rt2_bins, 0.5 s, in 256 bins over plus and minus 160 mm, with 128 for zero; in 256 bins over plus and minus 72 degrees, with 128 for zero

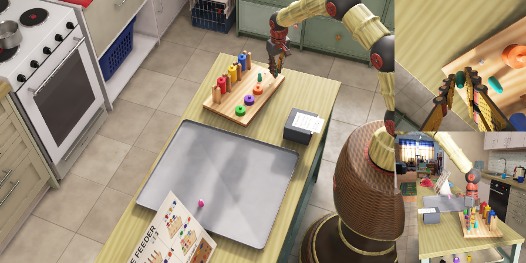R 401 -558 71, 0 0 -100, 88 48 0, 18. Base. Camera 557 1011 1580, 9 -63 -77, -100 -6 -7

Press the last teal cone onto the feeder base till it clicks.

0 128 128 121 128 128 128 237 128 128 128
